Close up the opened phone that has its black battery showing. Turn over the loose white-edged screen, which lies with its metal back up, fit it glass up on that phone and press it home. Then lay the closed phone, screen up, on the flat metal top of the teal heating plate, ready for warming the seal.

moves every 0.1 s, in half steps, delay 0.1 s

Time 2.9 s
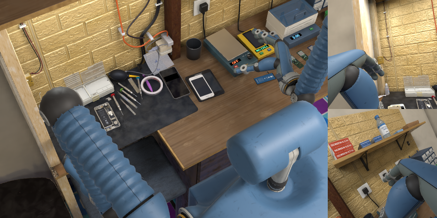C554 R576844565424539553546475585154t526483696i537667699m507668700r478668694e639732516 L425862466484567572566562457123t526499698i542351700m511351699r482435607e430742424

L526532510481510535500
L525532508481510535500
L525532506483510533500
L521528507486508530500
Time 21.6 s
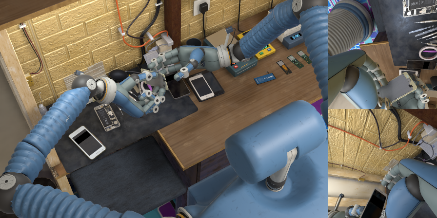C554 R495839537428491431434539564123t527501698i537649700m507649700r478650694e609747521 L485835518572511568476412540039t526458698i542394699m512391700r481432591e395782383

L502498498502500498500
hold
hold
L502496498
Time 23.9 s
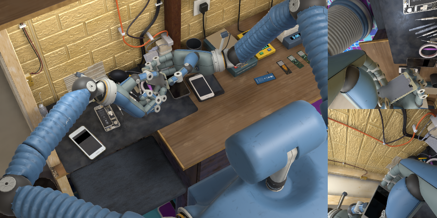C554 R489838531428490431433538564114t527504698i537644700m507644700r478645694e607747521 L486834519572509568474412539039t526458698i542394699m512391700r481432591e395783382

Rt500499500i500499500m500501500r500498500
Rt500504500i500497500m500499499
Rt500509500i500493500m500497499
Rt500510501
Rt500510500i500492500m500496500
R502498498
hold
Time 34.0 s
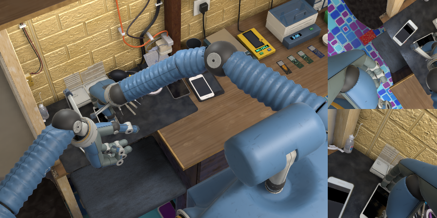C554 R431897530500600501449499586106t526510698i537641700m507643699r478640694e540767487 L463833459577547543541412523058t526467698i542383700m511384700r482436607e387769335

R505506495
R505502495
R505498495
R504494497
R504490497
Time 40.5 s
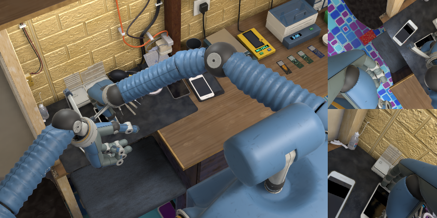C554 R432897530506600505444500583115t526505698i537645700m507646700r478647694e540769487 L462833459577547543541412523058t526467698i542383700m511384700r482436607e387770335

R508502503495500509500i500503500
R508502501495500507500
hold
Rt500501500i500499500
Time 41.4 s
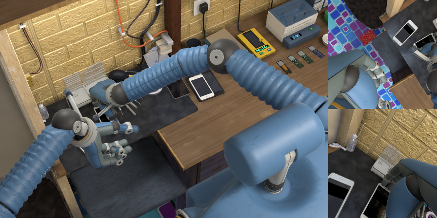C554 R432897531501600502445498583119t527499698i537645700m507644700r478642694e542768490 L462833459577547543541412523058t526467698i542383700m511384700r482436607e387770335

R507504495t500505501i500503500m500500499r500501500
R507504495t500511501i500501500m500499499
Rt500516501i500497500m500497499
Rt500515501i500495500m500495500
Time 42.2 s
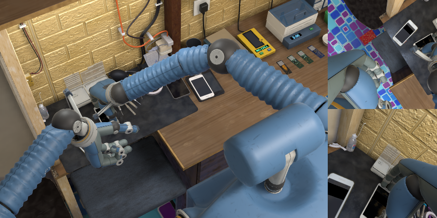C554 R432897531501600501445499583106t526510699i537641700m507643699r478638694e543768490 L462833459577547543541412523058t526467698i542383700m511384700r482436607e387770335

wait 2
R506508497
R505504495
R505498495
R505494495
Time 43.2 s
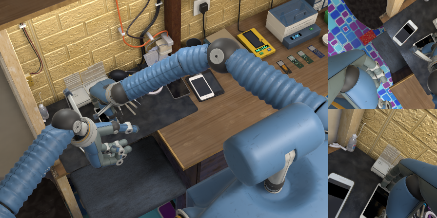C554 R432897530501600501445499583106t526509699i537640700m507642700r478638694e543767490 L462833459577547543541412523058t526467698i542383700m511384700r482436607e387770335

R508458503
R513454504e514486510
R513462504
hold
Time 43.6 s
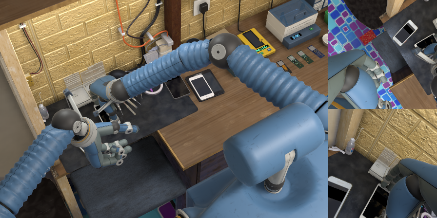C554 R433891531501600502445499583106t526509699i537640700m507642700r478638694e544761491 L462833459577547543541412523058t526467698i542383700m511384700r482436607e387770335

hold
R504498497500500500500
hold
hold
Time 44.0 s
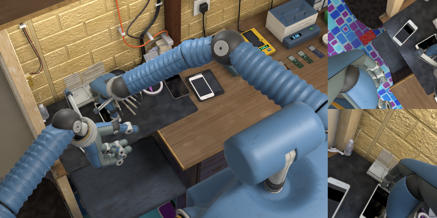C554 R433889531501600502445499583106t526509699i537640700m507642700r478638694e545760492 L462833459577547543541412523058t526467698i542383700m511384700r482436607e387770335

R512488502
R525480506
R547462517
R566448525498498500500
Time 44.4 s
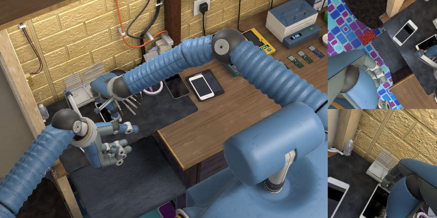C554 R435888531501600502445498583106t526509699i537640700m507642700r478638694e546758492 L462833459577547543541412523058t526467698i542383700m511384700r482436607e387770335

R586436534e564438539
R601432538498498498500e575438543
R609442542e583446544
R614456546497498496500e585458544
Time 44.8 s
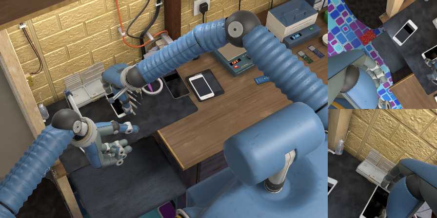C554 R448878537499600503444497583106t526509699i537640700m507642700r478638694e557745498 L463833459577547543541412523058t526467698i542383700m511384700r482436607e387770335

R621476551e585470542
R623488555e587480542
R628496556497500496500
R626496556497498496500
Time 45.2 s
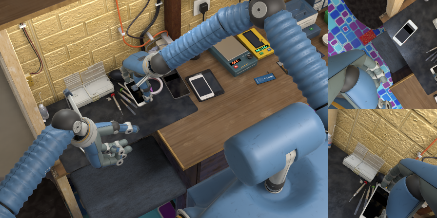C554 R469873546499600503443497582106t526509699i537640700m507642700r478638694e574735506 L462833459577547543541412523058t526467698i542383700m511384700r482436607e387770335

R628498556
R626496556
R628498556
R628498556498500498500
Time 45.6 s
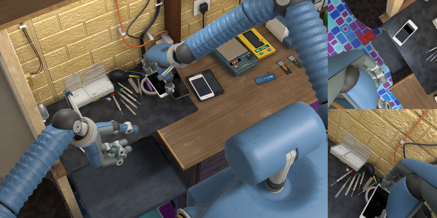C554 R491872557500600503442498581106t526509699i537640700m507642700r478638694e593732512 L463833459577547543541412523058t526467698i542383700m511384700r482436607e387770335

R628498556498498498500
R625498554
R625500554
R624498556500500498500
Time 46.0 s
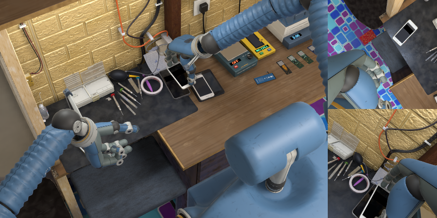C554 R513872567500600502440498580106t526509699i537640700m507642700r478638694e612731516 L463833459577547543541412523058t526467698i542383700m511384700r482436607e387770335

R622498561
R619498565
R615496570500500498500
R612496574e505484493
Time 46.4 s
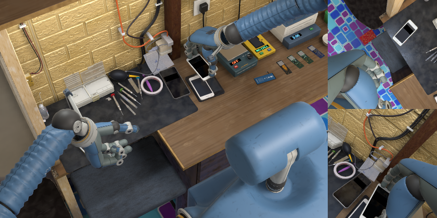C554 R534872578500600502440498580106t526509699i537640700m507642700r478638694e629731516 L463833459577547543541412523058t526467698i542383700m511384700r482436607e387770334

R608496577500498498500
R603498580
R593504581
R579510585
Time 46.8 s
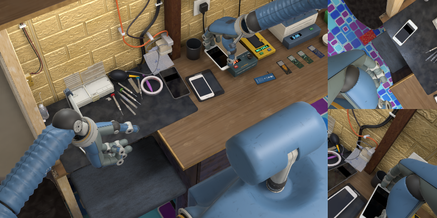C554 R554873592499600501438499579106t526509699i537640700m507642700r478638694e631727515 L463833459577547543541412523058t526467698i542383700m511384700r482436607e387770335

R563516584503502495500e392526510
R546522580
R532522566503500495500
R520522554
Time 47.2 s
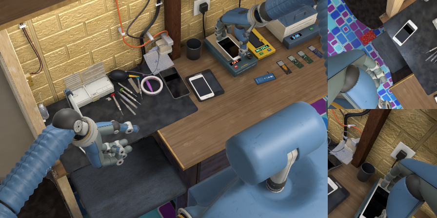C554 R567876608499600500438499578106t526509699i537640700m507642700r478638694e616729515 L463833459577547543541412523058t526467698i542383700m511384700r482436607e387770335

R511514535
R505508519
R501504506
hold
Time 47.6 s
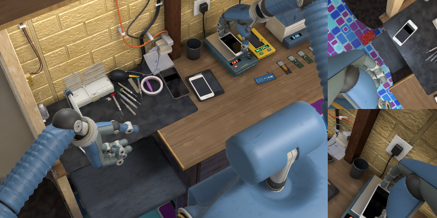C554 R569879616500600500437500578106t526509699i537640700m507642700r478638694e610736517 L463833459577547543541412523058t526467698i542383700m511384700r482436607e387770335

hold
hold
hold
hold
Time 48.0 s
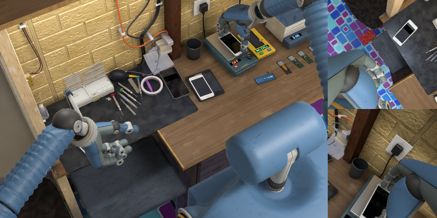C554 R569880617501600502438499578106t526509699i537640700m507642700r478638694e610736518 L463833459577547543541412523058t526467698i542383700m511384700r482436607e387770334

hold
hold
R501496496
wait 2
R500498498
R496500501
R494502503
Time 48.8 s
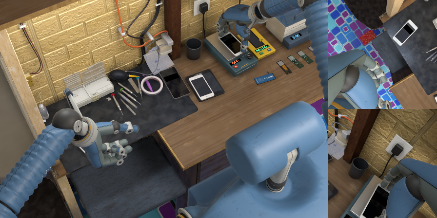C554 R569880616501600502438499578106t526509699i537640700m507642700r478638694e610736518 L463833459577547543541412523058t526467698i542383700m511384700r482436607e387770335

R492502503
R493500505
R493500505
R493498505500498500500
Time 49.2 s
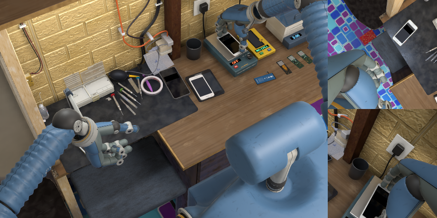C554 R567881618501600501438499578106t526509699i537640700m507642700r478638694e608738518 L463833459577547543541412523058t526467698i542383700m511384700r482436607e387770335

R492500503
R490500503
R492502503
R492502503
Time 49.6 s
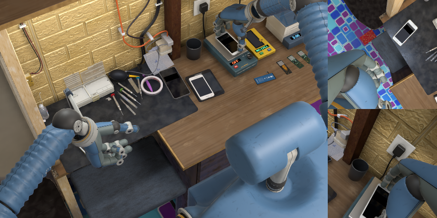C554 R566881619501600501437500578106t526509699i537640700m507642700r478638694e605740518 L463833459577547543541412523058t526467698i542383700m511384700r482436607e387770335

R493500505
R495500505
R498502502
R500504498
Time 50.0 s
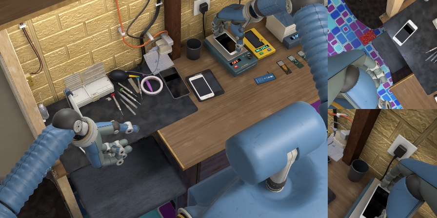C554 R564882620501600501437500578106t526509699i537640700m507642700r478638694e603742518 L463833459577547543541412523058t526467698i542383700m511384700r482436607e387770335

R502504498
R502504498
R504504497
R504506497
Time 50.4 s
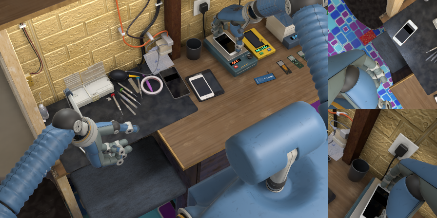C554 R564884620501600501437500578106t526509699i537640700m507642700r478638694e603743519 L463833459577547543541412523058t526467698i542383700m511384700r482436607e387770335

R501496496
hold
hold
hold
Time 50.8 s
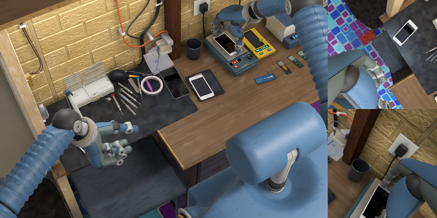C554 R563884620501600501437499578106t526509699i537640700m507642700r478638694e603743519 L463833459577547543541412523058t526467698i542383700m511384700r482436607e387770335

hold
hold
R504498497
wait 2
R504500497t501506500i500498501m500497500r500501500
Rt501500500i500502500m500501500r500505500
Rt500494499i500507500m500505500r500510500
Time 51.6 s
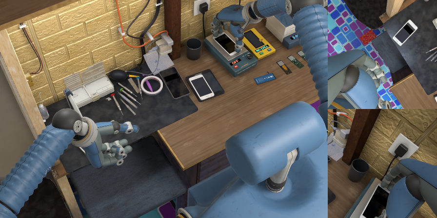C554 R564884620501600501437499578106t526509699i537640700m507642700r478639694e603743519 L463833459577547543541412523058t526467698i542383700m511384700r482436607e387770335

Rt500491499i500509499m500507500r500510500
Rt500490499i500508500
Rt500493500i500505500
Rt500495500i500502500
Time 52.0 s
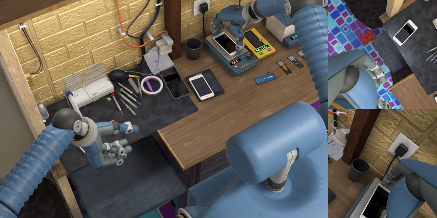C554 R564884620501600501437500578121t526502698i537649700m507649700r478649694e602743519 L463833459577547543541412523058t526467698i542383700m511384700r482436607e387770335

R502496498t500498500i500499500
Rt500504500m500499500r500495500
Rt500508501i500498501r500500499e464522499
Ri500498501m500498500r500501500e449524495
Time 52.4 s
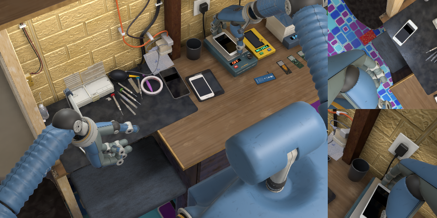C554 R564884620501600501437500578124t526500698i537650700m507649700r478647694e603743519 L463833459577547543541412523058t526467698i542383700m511384700r482436607e387770335

R501498496500498500500t500507501i500497500e438528493
Rt500506500i500497500e438532493
R499496496t500506500i500497500m500499500e442530492
R501490496i500497500e452522491
